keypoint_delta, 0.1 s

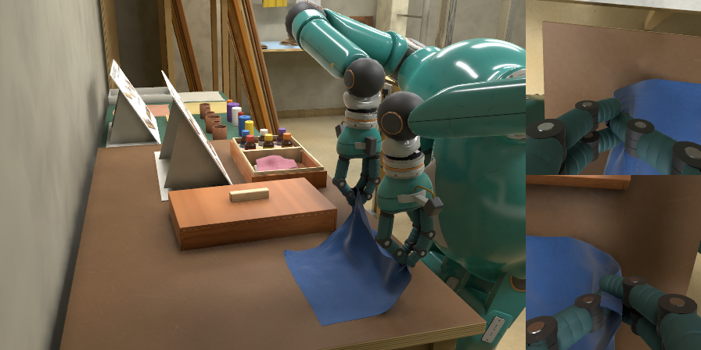R 181 384 920, -1 100 1, 92 1 39, 0, tips 0 -5 145, 12 -3 145, -12 4 148. L 234 405 730, 13 99 4, -95 14 -29, 0, tips 0 6 145, 12 -2 147, -12 1 144. Base. Camera 502, 0 34 94, 100 0 0

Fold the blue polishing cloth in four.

R497501499496500498504500502t500525484i500483490m500476486 L498500499498500500498500500t500476486i500522488m500515491 B500500500
